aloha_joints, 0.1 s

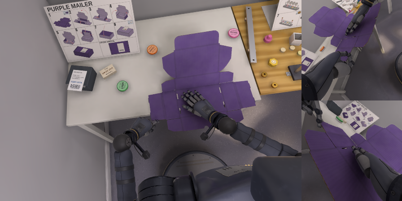R joints 4 19 -52 108 -10 -46 32, 416 23 786, 25 15 -96, 81 50 29, 28, tips 55 104 74, 27 143 97, 4 150 105, -17 145 98, -40 124 84. L joints -26 22 15 122 56 -69 -47, 340 268 815, 6 -6 -100, -72 68 -9, 0, tips 32 -78 94, 29 -109 122, 5 -41 64, -10 -38 59, -22 -37 55. Torso joints 751. Base. Camera 137 198 1772, 35 4 -94, -11 -99 -8
[-0.454, 0.380, 0.258, 2.134, 0.973, -1.202, -0.816, 0.00, 0.032, -0.078, 0.094, 0.029, -0.109, 0.122, 0.005, -0.041, 0.064, -0.010, -0.038, 0.059, -0.022, -0.037, 0.055, 0.072, 0.339, -0.905, 1.883, -0.180, -0.806, 0.557, 0.29, 0.055, 0.104, 0.074, 0.027, 0.143, 0.097, 0.004, 0.150, 0.105, -0.017, 0.145, 0.098, -0.040, 0.124, 0.084, 0.751, 0.000, 0.000, 0.000]

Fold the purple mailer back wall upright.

[-0.468, 0.377, 0.274, 2.144, 1.001, -1.200, -0.836, 0.00, 0.033, -0.078, 0.094, 0.029, -0.111, 0.121, 0.005, -0.041, 0.064, -0.010, -0.038, 0.059, -0.022, -0.037, 0.055, 0.101, 0.357, -0.907, 1.948, -0.119, -0.886, 0.529, 0.27, 0.056, 0.104, 0.074, 0.027, 0.144, 0.097, 0.005, 0.146, 0.109, -0.017, 0.144, 0.098, -0.040, 0.124, 0.084, 0.751, 0.000, 0.000, 0.000]
